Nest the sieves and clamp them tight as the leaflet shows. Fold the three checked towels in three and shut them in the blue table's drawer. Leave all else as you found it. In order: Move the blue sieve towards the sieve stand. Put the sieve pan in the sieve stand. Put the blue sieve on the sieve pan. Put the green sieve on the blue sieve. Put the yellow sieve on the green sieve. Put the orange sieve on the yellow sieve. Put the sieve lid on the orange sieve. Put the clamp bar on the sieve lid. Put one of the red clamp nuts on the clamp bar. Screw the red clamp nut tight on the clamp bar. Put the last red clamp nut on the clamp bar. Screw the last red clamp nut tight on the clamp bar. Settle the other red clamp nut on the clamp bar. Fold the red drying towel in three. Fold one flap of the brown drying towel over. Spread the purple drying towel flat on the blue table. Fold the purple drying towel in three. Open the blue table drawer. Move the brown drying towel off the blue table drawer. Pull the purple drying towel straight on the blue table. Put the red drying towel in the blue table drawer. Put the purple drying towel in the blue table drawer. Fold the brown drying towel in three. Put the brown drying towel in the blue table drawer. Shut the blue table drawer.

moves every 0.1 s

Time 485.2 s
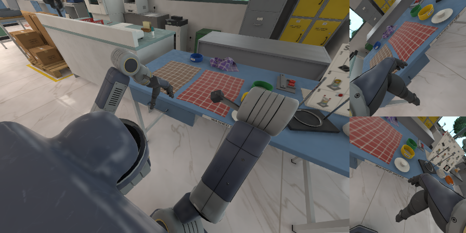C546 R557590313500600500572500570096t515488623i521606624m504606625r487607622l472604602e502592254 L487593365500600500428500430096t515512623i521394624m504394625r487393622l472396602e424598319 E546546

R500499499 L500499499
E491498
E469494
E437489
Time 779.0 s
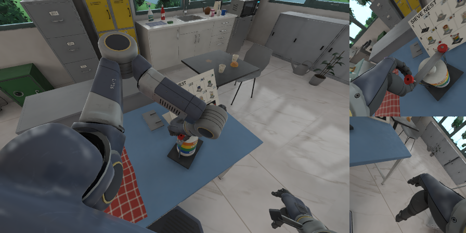C548 R599653268500600500549500587096t515488623i521602625m504607625r488607622l472605602e525631214 L508616327500600500565500424024t514473624i523436626m507433625r490457556l478458551e464539340 E530548

hold
L499500499t502487497
Lt502488497i500506498m500506498
Lt502489497
hold
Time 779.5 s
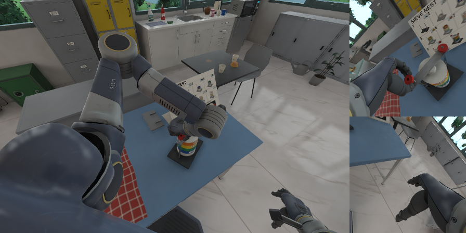C548 R599653268500600500549500587096t515488623i521602625m504607625r488607622l472605602e525631214 L508616327500600500565500424024t514474624i524436625m507433625r490457556l478458551e464539340 E530548

hold
L500500499t501486497m500507498
L499501499t502484496i498507498m500508497
L499503499
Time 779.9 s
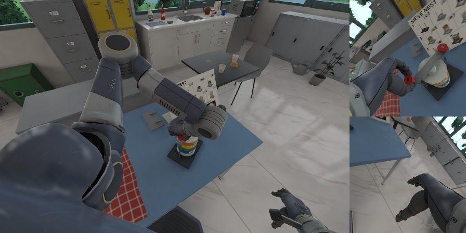C548 R599653268500600500549500587096t515488623i521602625m504607625r488607622l472605602e525631214 L508616327500600500565500424024t515473624i524436625m507434625r490457556l478458551e464539340 E530548

L499504499t502485496
L499504500m499507497
L499504500500500499500
L500504499
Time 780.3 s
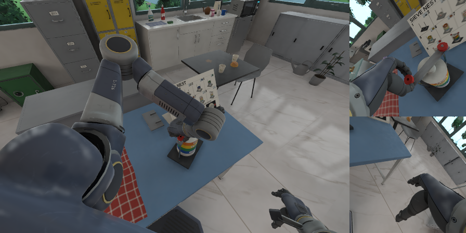C548 R599653268500600500549500587096t515488623i521602625m504607625r488607622l472605602e525631214 L508618328500600500565500424024t515473624i523436625m506434625r490457556l478458551e463540340 E530548

L500504499
L500503499t502484496i499508498
L499503499m500508498
L500503499
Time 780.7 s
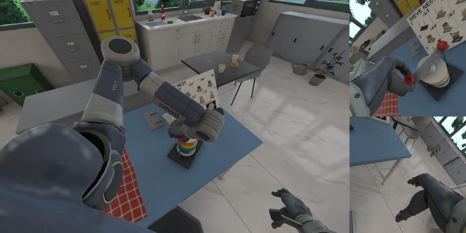C548 R599653268500600500549500587096t515488623i521602625m504607625r488607622l472605602e525631214 L508620328501600500565500424024t515473624i523436625m506434625r490457556l478458551e464541341 E530548

L500502499
hold
L500500499t501486496i499507498m500507497
hold
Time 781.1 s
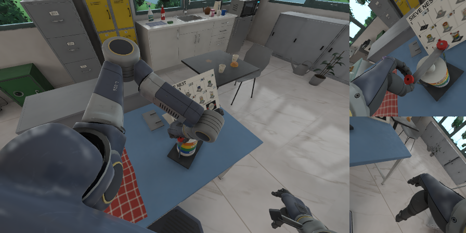C548 R599653268500600500549500587096t515488623i521602625m504607625r488607622l472605602e525631214 L508621328500600500565500424024t515474624i523436625m507434625r490457556l478458551e464542341 E530548

Lm500506497
hold
Lt502484496i499508498m500507498
Lt502482495i499509497m499509497
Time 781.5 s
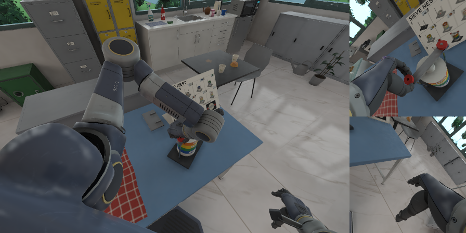C548 R599653268500600500549500587096t515488623i521602625m504607625r488607622l472605602e525631214 L508621328500600500565500424024t514473624i523436625m507433625r490457556l478458551e464542341 E530548

L499500499
hold
L500501499i499508498
L500502499
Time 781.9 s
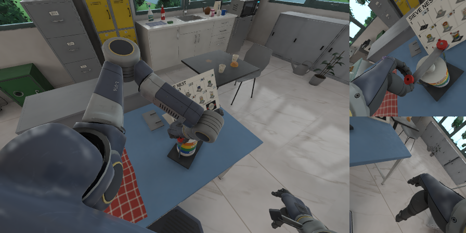C548 R599653268500600500549500587096t515488623i521602625m504607625r488607622l472605602e525631213 L508621328500600500565500424024t515473624i524436625m506434625r490457556l478458551e464542341 E530548

L500502499
L500502499
L500502499
L500503499
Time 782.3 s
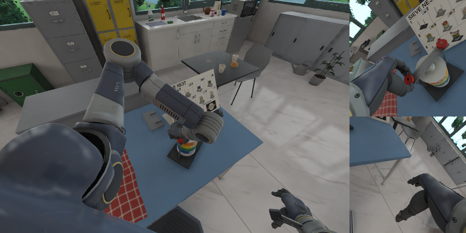C548 R599653268500600500549500587096t515488623i521602625m504607625r488607622l472605602e525631214 L508622328501600500565500424024t514473624i524436625m506434625r490457556l478458551e464543341 E530548

hold
L500502499t503483496m500508498
hold
hold
Lt502485496i499507498m500507497
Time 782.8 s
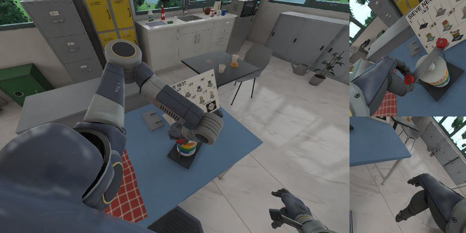C548 R599653268500600500549500587096t515488623i521602625m504607625r488607622l472605602e525631214 L508623328500600500565500424024t515473624i524436625m506434625r490457556l478458551e465544341 E530548

Lt502487496
Lt502488497i499506498m500506498
hold
L500500499t503484496i499507498m500507498
L500500499500503500500t503483495i499508498m500508497
L500500499500507500500
L500500499500512500500e497493498
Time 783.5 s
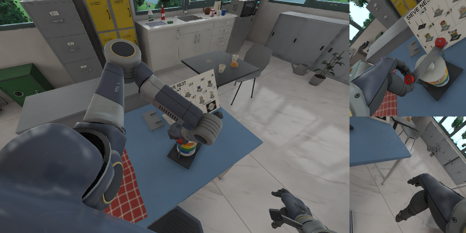C548 R599653268500600500549500587096t515488623i521602625m504607625r488607622l472605602e525631214 L508623327500600500561500421024t515473624i524436625m506434625r490457556l478458551e464543341 E530548

L500500499500517500500
L501500499500522500500t502483495
L501500499500525500500i498509497
L500500499500526500500e483489496
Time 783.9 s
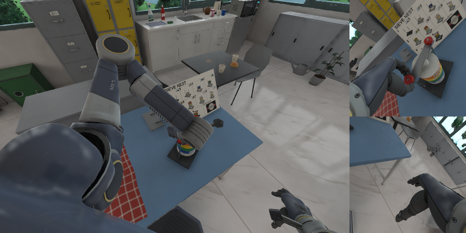C548 R599653268500600500549500587096t515488623i521602625m504607625r488607622l472605602e525631214 L508623327500600500534500406023t515473624i523436625m506434625r490457556l478458551e460540340 E530548

L500500499500527500500t501482495e476496497
L500500498500527499500e470505497
L500500498500526499500t501480494i499509497m500508497e465510497
L500500498500526500500i499510497m500509497e461515496
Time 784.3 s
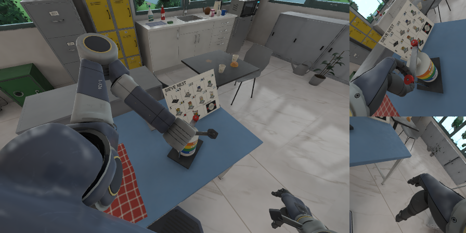C548 R599653268500600500549500587096t515488623i521602625m504607625r488607622l472605602e525631214 L508623327500600500494500400023t515473624i523436625m506434625r490457556l478458551e447540339 E530548

L500500498500526500500e456519493
L500500498500526499500e453520488
L500500498501527499500
L500500498501527500500e462502481
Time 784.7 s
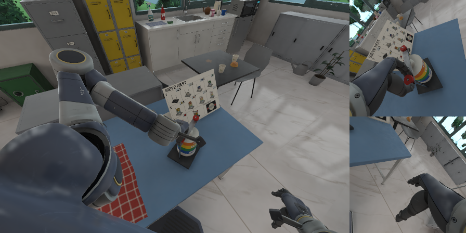C548 R599653268500600500549500587096t515488623i521602625m504607625r488607622l472605602e525631213 L508623327501600500456500410023t515473624i523436625m506434625r490457556l478458551e429546334 E530548

L500500498500526500500e463505479
L500500499500526500500
L499500499500527500500e474494479
L499500498500527500500e477497480
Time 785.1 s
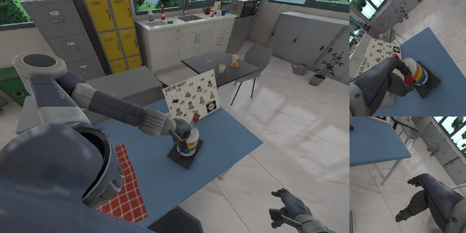C548 R599653268500600500549500587096t515488623i521602625m504607625r488607622l472605602e525631214 L508624327500600500424500435023t515473624i523436625m507434625r490457556l478458551e415545325 E530548

L500500498500526500500e484499485
L499500498500526500500e488496488
L499500499500526500500e492499492
L499500499500524500500e494504495
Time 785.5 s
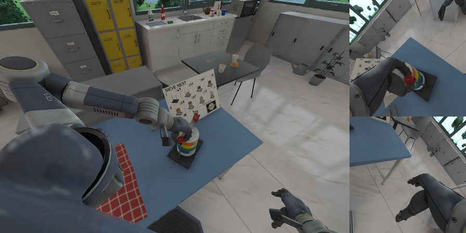C548 R599653268500600500549500587096t515488623i521602625m504607625r488607622l472605602e525631214 L508623326500600500405500468023t515473624i523436625m507434625r490457556l478458551e410544320 E530548

L500500499500521500500
L500500499501515500500
L500500499501510500500
L500500499500505500500t500481495i499509498
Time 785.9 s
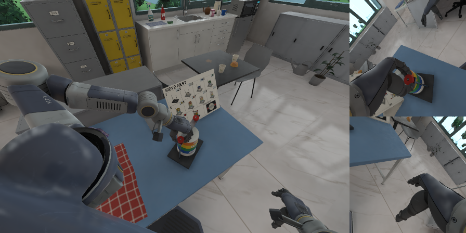C548 R599653268500600500549500587096t515488623i521602625m504607625r488607622l472605602e525631214 L508623327500600500400500491023t516473624i523436625m507434625r490457556l478458551e409547319 E530548

hold
hold
hold
L500500499500503500500t499484496i499508498m500507498
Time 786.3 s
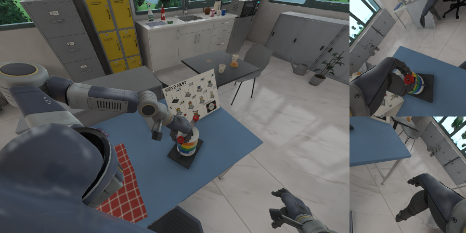C548 R599653268500600500549500587096t515488623i521602625m504607625r488607622l472605602e525631214 L508623327500600500400500492023t516473624i523436626m507434625r490457556l478458551e408548319 E530548

L500500498500506500500t499485496
L500500499500512500500i499507498m500506498
L499500499500518500500t500487497i499506498
L499500499500522500500e504521506
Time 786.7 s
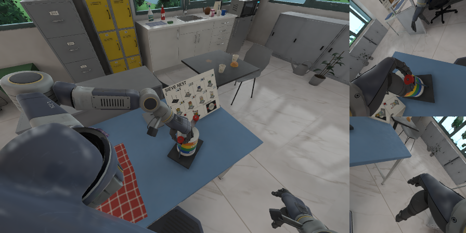C548 R599653268500600500549500587096t515488623i521602625m504607625r488607622l472605602e525631214 L508623327501600500401501514024t515473624i524436625m507433625r490457556l478458551e408554320 E530548

L500500499501525500500t500488497
L500500499501526500500
L499500499500526500500t500487497e512514512
L499500499500526500500t500486496
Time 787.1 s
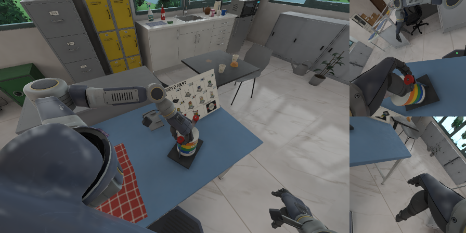C548 R599653268500600500549500587096t515488623i521602625m504607625r488607622l472605602e525631214 L507623326501600500413501550024t514473624i524436625m507433625r490457556l478458551e411562324 E530548

L500500499500526500500
L500500500500526500500e519506515
L500500500501526500500t501485496i499507498m499507497
L500500499501526500500t501484496i499508498m499508497
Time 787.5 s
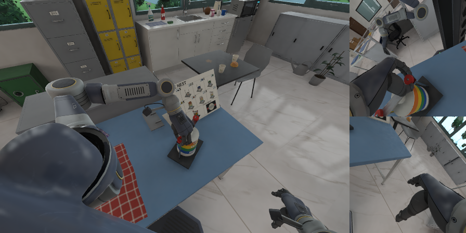C548 R599653268500600500549500587096t515488623i521602625m504607625r488607622l472605602e525631214 L507623327501600500439501579024t515473624i524435625m506433625r490457556l478458551e419565330 E530548

L500500499500526500500t501483496i499509498m500509497e522500514
L500500500500526501500t501482495i499509497m500509497
L500500500501525501500
L500500499501523500500t501484496i498508498m499508497
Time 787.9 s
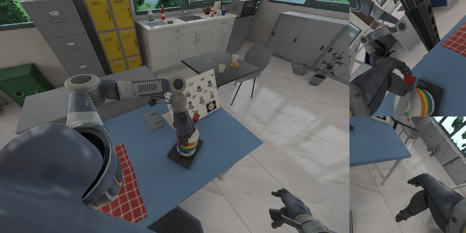C548 R599653268500600500549500587096t515488623i521602625m504607625r488607622l472605602e525631214 L507623327500600500474500596023t515473624i524436625m507433625r490457556l478458551e429565336 E530548

L500500499500520500500e517497508
L500500499500514500500t501485496
L500500499500508500500t501486496
L500500499500504500500i499507498m500507498
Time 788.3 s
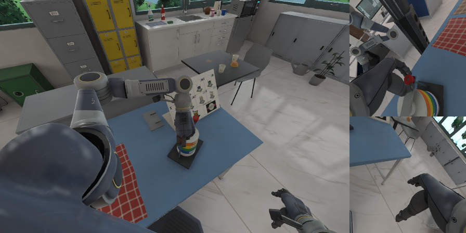C548 R599653268500600500549500587096t515488623i521602625m504607625r488607622l472605602e525630214 L507623327501600499492501600024t515473624i523435626m506434625r490457556l478458551e435565338 E530548

Lt500487497
Lt500486497
Lt500486496
Lt500489497i500506498m500505498
Lt500496499i500502499m500502499
Lt500501500i500499500m500499500
Lt500502500i499498500m500498500
Lt500503500i499497500m500497500
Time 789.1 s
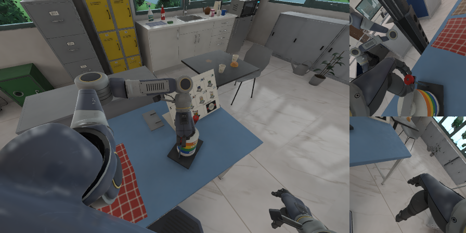C548 R599653268500600500549500587096t515488623i521602625m504607625r488607622l472605602e525631214 L507623327501600499492501600027t515475624i523434625m506432625r490457556l478458551e435565338 E530548

Lt500504500i500496500m500496500
Lt500506500i500491500m500493500r500502503l500502503
Li501493500m500495500r500503504
Lr500500505l501502506
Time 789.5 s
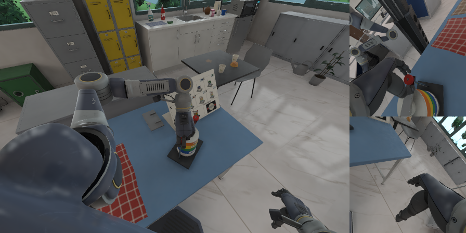C548 R599653268500600500549500587096t515488623i521602625m504607625r488607622l472605602e525631213 L507624327500600499492501600040t515481624i523426625m506425625r490459559l478460553e435565338 E530548

Lr500501503l501500504
Lr500500502l501500502
Lr500500502l500500502
Lr500500502
Lr500500502l500500502
Lr500500502
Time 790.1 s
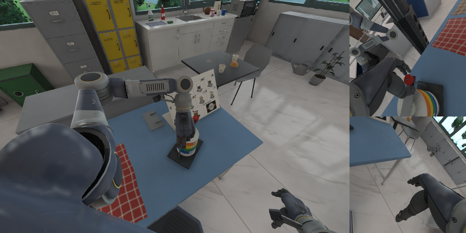C548 R599653268500600500549500587096t515488623i521602625m504607625r488607622l472605602e525630213 L507623327501600499492501600042t515482624i524425625m506425625r490459564l478460558e435565338 E530548

L500499499501499500500r500500502
L500499499501495500500l501501501
L500499498500489500500r500501501
L500500498500480500500e481501492
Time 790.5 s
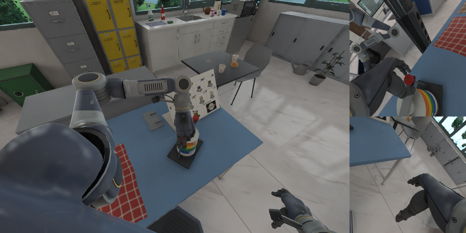C548 R599653268500600500549500587096t515488623i521602625m504607625r488607622l472605602e525630213 L507623327500600500487500599042t515482624i524425625m506425625r490459566l479461560e433565337 E530548

L500500498500470500500
L500499498500462500500e468499483
L500499498500457500500
L500499498500455500500e465494476
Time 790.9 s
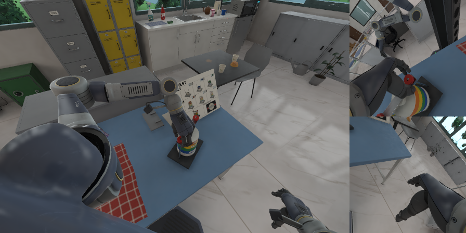C548 R599653268500600500549500587096t515488623i521602625m504607625r488607622l472605602e525631213 L507623327500600500436500576042t515482624i524425625m506425625r490460566l479461560e420564330 E530548

L501499498500455499500e468488475
L501499498500455499500
L501499499500456500500e483469482
L502499499500462500500e495456490
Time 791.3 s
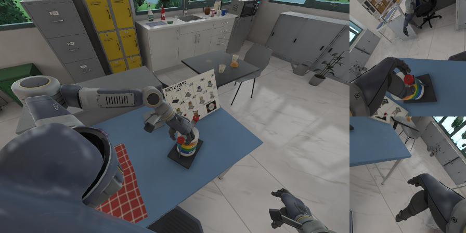C548 R599653268500600500549500587096t515488623i521602625m504607625r488607622l472605602e525631214 L507624326500600500404500527042t515482624i524425625m506425625r490460566l479461560e409556321 E530548

L502499499500468499500e501462494
L502499498500472499500e502481497
L501499498500473500500
L501499499500474500500
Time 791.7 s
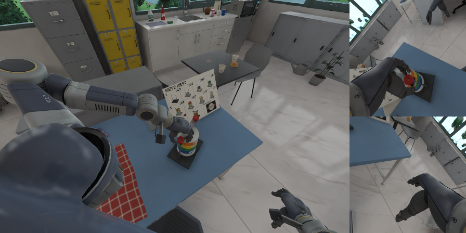C548 R599653268500600500549500587096t515488623i521602625m504607625r488607622l472605602e525631214 L508623326500600500403500476042t515482624i524425625m506425625r490460566l479461560e409544319 E530548

L501500499500474500500
L501500500500472500500
L501499500500465500500e513532518
Re501500500 L501498500500458500500
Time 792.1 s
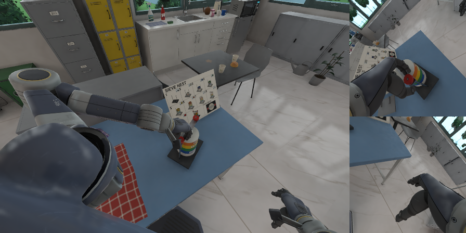C548 R599654268500600500549500587096t515488623i521602625m504607625r488607622l472605602e525630214 L508624326500600499423499437042t515482624i524425625m506425625r490460566l479461560e412555324 E530548

L502498501501455500500
L502499501501454500500e558527536
L501499500500454500500e565522530
L500500499500454501500e568506525
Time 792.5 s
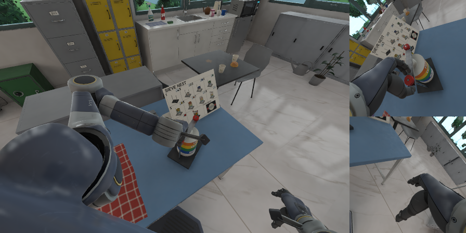C548 R599653268500600500549500587096t515488623i521602625m504607625r488607622l472605602e525631213 L508623327502600500480500402042t515482624i524425625m506425625r490460566l479461560e433567337 E530548

L500501499500454502500e566485520
L500500500500455501500e557474513
L499499500500459501500e544471505
L499499499500466501500e531473502
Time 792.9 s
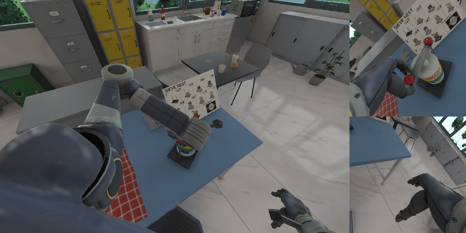C548 R599654268500600500549500587096t515488623i521602625m504607625r488607622l472605602e524630214 L508624327501600500544500410042t515482624i524425625m506425625r490460566l479461560e456559343 E530548

L500499499500476500500e521479499
L499499500500485500500e512485498
L499499500
hold
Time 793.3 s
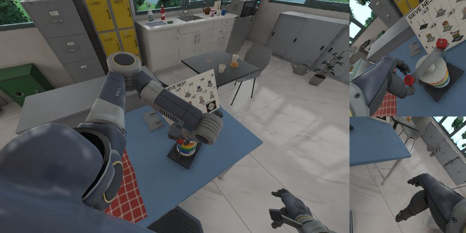C548 R599653268500600500549500587096t515488623i521602625m504607625r488607622l472605602e525631214 L508623328500600501565500424042t515482624i524425625m506425625r490460566l479461560e462552343 E530548

L500500498499500500500
hold
hold
Lt500495500i500505500m500505500
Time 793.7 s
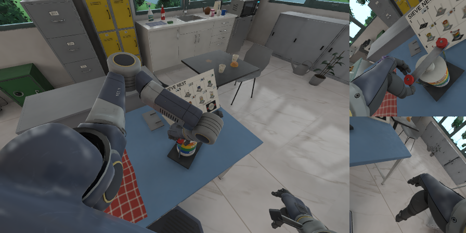C548 R599653268500600500549500587096t515488623i521602625m504607625r488607622l472605602e525631214 L508623327500600500565500424042t515482624i524425625m506425625r490460566l479461560e462552343 E530548

Lt500492500i500508500m500508500
Lt500494499i500503499m500503499l500500499
Lt500498500i500503500m500503500l500499500
Lt500497500i500504500m500505500
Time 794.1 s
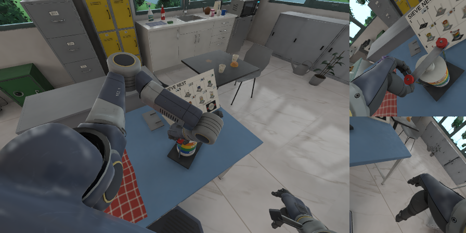C548 R599653268500600500549500587096t515488623i521602625m504607625r488607622l472605602e525631214 L508623327500600500565500424029t515475624i524431625m506431625r490460566l479461559e462552343 E530548

Li500504500m500504500
Lt500496500i500504500m501500500
Lt500495499m500503499l500500499
Lt501487496i499505498m500507497r500500497l500500497
Lt501484496i499507498m499509497
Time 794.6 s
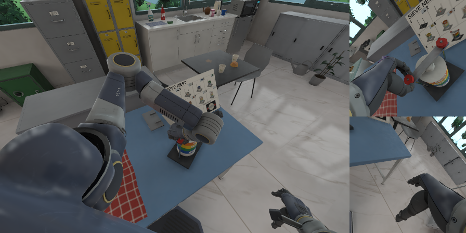C548 R599653268500600500549500587096t515488623i521602625m504607625r488607622l472605602e525631214 L508623327500600500565500424025t516473624i524435625m506433625r490460565l479460558e462552343 E530548

Lt501488497i499505498m500507497r500500497l501500497
Lt500487497i499506499m500508498r500500497
Lr500500497l501499498
Lr500500497l500500498
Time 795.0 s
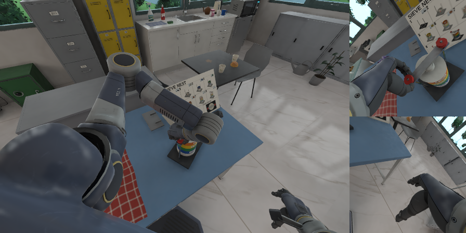C548 R599653268500600500549500587096t515488623i521602625m504607625r488607622l472605602e525631214 L508623327500600500565500424024t515473624i524435625m507433625r490460561l479460555e462552343 E530548

hold
L500499499500501500500t501487497i499505498r500499497l500500498
L500499499500503500500e500492499
L500500499500507500500t500488497l500499498e500485498
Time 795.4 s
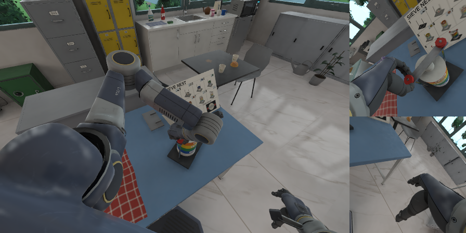C548 R599653268500600500549500587096t515488623i521602625m504607625r488607622l472605602e525630213 L508623327500600499562500422024t516473624i523435625m506433626r490460558l479460553e463551343 E530548

L500499499501513500500e500476496
L500499499501518500500r499499499e496476496
L500499499500522500500
L500499499500525500500
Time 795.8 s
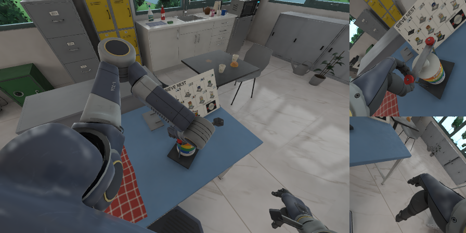C548 R599653268500600500549500587096t515488623i521602625m504607625r488607622l472605602e525631214 L508623327500600500538500407024t516473624i523435625m506433626r490459557l478459552e461542341 E530548

L500499499500526500500t500487497r500498499l500499499e481489497
L500499499500526500500
L499500498500526499500e470501496
L499499498500527499500e463507495
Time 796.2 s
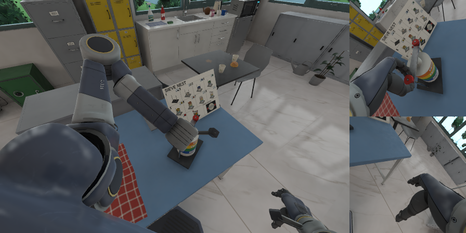C548 R599653268500600500549500587096t515488623i521602625m504607625r488607622l472605602e525631214 L508623327500600500504500400024t516473624i523435625m506434625r490457556l478458551e451540340 E530548

L499499498500527500500e460511494
L500500498501526500500e459516493
L500499499501526499500e454519488
L499499499500526499500t500484496i500506499m499509497e455513482
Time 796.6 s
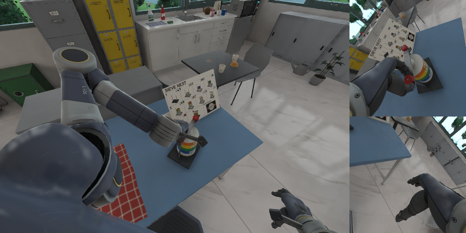C548 R599653268500600500549500587096t515488623i521602625m504607625r488607622l472605602e525631214 L508623327500600500460500408024t516473624i523435625m506434626r490457556l478458551e433546336 E530548

L499499499500526500500t499487496i500504499m499507497e457510480
L500499499500527500500t499486496i499505499m500508497
L500500499500527500500t499485496
L499500499500526500500t499483495i499506498m500509497e476491479
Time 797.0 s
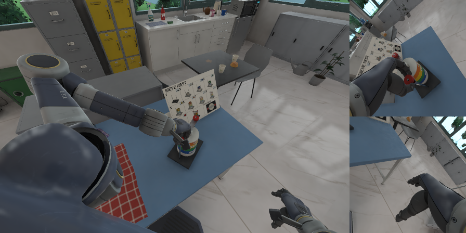C548 R599653268500600500549500587096t515488623i521602625m504607625r488607622l472605602e525630214 L508623327500600500427500432024t516473624i523435625m506434625r490457556l478458551e418546327 E530548

L499500499500526500500e478497481
L499500499500526500500e484498485
L499500499500527500500t499483495i499507498e490496489
L499500499500526500500m500510496e492500492
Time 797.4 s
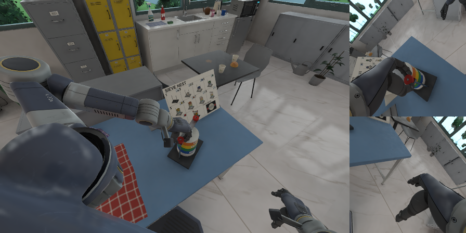C548 R599653268500600500549500587096t515488623i521602625m504607625r488607622l472605602e525631214 L508624326500600500406500465023t516473624i524435625m506434626r490457556l478458551e410545321 E530548

L499499499500523500500t499482495e495506495
L500499500499519500500
L500499500499514500500
L500499499500509500500
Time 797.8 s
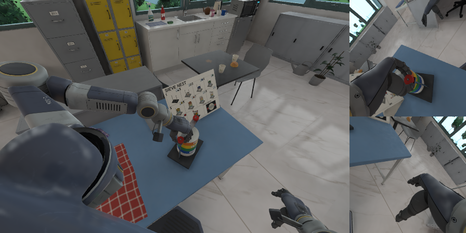C548 R599653268500600500549500587096t515488623i521602625m504607625r488607622l472605602e525631214 L508623327500600500401500490023t516473624i524435625m506434625r490457556l478458551e408547319 E530548

hold
Lt499483495
L500499499499500500500
hold
